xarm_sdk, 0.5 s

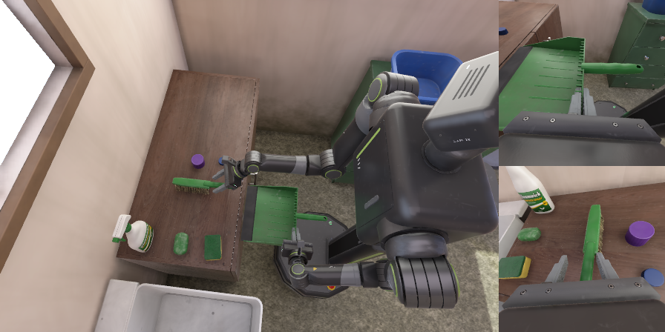R 589 -103 947, 70 25 -67, 21 -97 -14, 55. L 246 41 892, 2 -85 -53, -100 0 -4, 3. Camera 423 306 2028, 3 -43 -90, -99 -11 2
right.set_servo_cartesian([589.3, -103.2, 947.1, -167.9, -47.1, 3.5])
right.set_gripper_position(425)
left.set_servo_cartesian([245.8, 40.8, 892.2, -175.8, -57.7, -93.8])
left.set_gripper_position(22)

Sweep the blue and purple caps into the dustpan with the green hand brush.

right.set_servo_cartesian([588.1, -105.7, 911.4, -168.4, -47.3, -0.4])
right.set_gripper_position(323)
left.set_servo_cartesian([258.7, 29.5, 885.6, -175.0, -58.0, -94.4])
left.set_gripper_position(3)
